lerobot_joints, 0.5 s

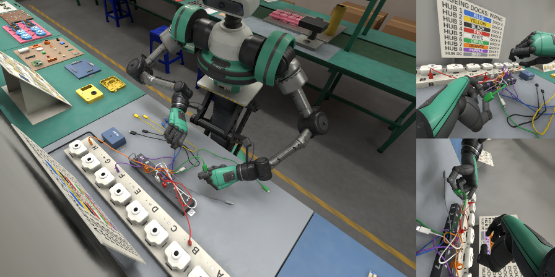R joints 53 31 -70 125 0 -67 15, 483 32 161, 71 -14 -69, 45 85 29, 10, tips 18 29 107, 17 65 108, 6 44 74, -10 40 66, -21 39 60. L joints 3 49 -8 106 102 -49 -7, 447 173 77, -13 -76 -64, -94 30 -17, 2, tips 18 -38 105, 18 -64 107, 7 -45 63, -10 -43 56, -22 -42 51. Torso joints 275. Base. Camera 860 415 796, -58 -34 -74, -56 83 6
{"right_j1.pos": 52.8, "right_j2.pos": 31.5, "right_j3.pos": -69.9, "right_j4.pos": 124.7, "right_j5.pos": -0.1, "right_j6.pos": -67.2, "right_j7.pos": 15.2, "right_grip.pos": 11, "right_thumb_x.pos": 17.7, "right_thumb_y.pos": 29.3, "right_thumb_z.pos": 106.7, "right_index_x.pos": 17.5, "right_index_y.pos": 65.1, "right_index_z.pos": 107.6, "right_middle_x.pos": 6.4, "right_middle_y.pos": 43.6, "right_middle_z.pos": 74.5, "right_ring_x.pos": -9.9, "right_ring_y.pos": 40.3, "right_ring_z.pos": 66.3, "right_little_x.pos": -21.0, "right_little_y.pos": 39.4, "right_little_z.pos": 59.9, "left_j1.pos": 3.0, "left_j2.pos": 48.9, "left_j3.pos": -8.1, "left_j4.pos": 106.2, "left_j5.pos": 102.1, "left_j6.pos": -48.8, "left_j7.pos": -7.4, "left_grip.pos": 2, "left_thumb_x.pos": 18.2, "left_thumb_y.pos": -38.0, "left_thumb_z.pos": 105.3, "left_index_x.pos": 17.8, "left_index_y.pos": -64.4, "left_index_z.pos": 106.9, "left_middle_x.pos": 6.5, "left_middle_y.pos": -44.7, "left_middle_z.pos": 62.7, "left_ring_x.pos": -10.1, "left_ring_y.pos": -43.2, "left_ring_z.pos": 56.3, "left_little_x.pos": -21.9, "left_little_y.pos": -42.0, "left_little_z.pos": 51.3, "t1.pos": 274.6, "forward.pos": 0.0, "left.pos": 0.0, "turn_left.pos": 0.0}

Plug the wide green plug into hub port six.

{"right_j1.pos": 54.3, "right_j2.pos": 16.1, "right_j3.pos": -74.8, "right_j4.pos": 122.5, "right_j5.pos": -5.4, "right_j6.pos": -79.8, "right_j7.pos": 16.1, "right_grip.pos": 11, "right_thumb_x.pos": 17.7, "right_thumb_y.pos": 29.2, "right_thumb_z.pos": 106.7, "right_index_x.pos": 17.3, "right_index_y.pos": 65.4, "right_index_z.pos": 108.0, "right_middle_x.pos": 6.4, "right_middle_y.pos": 43.6, "right_middle_z.pos": 74.4, "right_ring_x.pos": -10.0, "right_ring_y.pos": 40.4, "right_ring_z.pos": 66.0, "right_little_x.pos": -21.2, "right_little_y.pos": 39.3, "right_little_z.pos": 59.4, "left_j1.pos": 13.2, "left_j2.pos": 32.7, "left_j3.pos": -9.1, "left_j4.pos": 85.0, "left_j5.pos": 124.7, "left_j6.pos": -74.7, "left_j7.pos": -33.0, "left_grip.pos": 0, "left_thumb_x.pos": 20.2, "left_thumb_y.pos": -53.0, "left_thumb_z.pos": 96.0, "left_index_x.pos": 20.8, "left_index_y.pos": -48.7, "left_index_z.pos": 98.6, "left_middle_x.pos": 6.5, "left_middle_y.pos": -44.8, "left_middle_z.pos": 62.7, "left_ring_x.pos": -10.2, "left_ring_y.pos": -43.4, "left_ring_z.pos": 56.0, "left_little_x.pos": -21.5, "left_little_y.pos": -42.1, "left_little_z.pos": 51.5, "t1.pos": 274.3, "forward.pos": 0.2, "left.pos": 0.0, "turn_left.pos": 0.0}
